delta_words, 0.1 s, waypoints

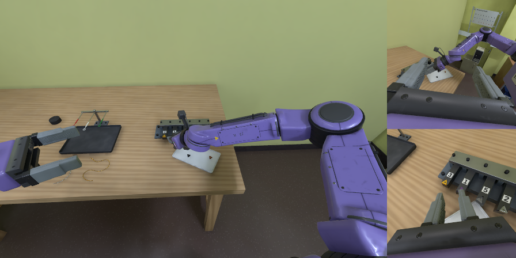R -84 523 476, -50 63 59, 76 -1 65, 30. L -272 287 234, 87 7 48, 49 -3 -87, 94. Camera 598, 0 70 71, 100 0 0

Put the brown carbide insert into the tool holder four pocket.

R right 92 down 5 near 34 tipnear 1 ccw 10 tipright 1 close 1 L right 0
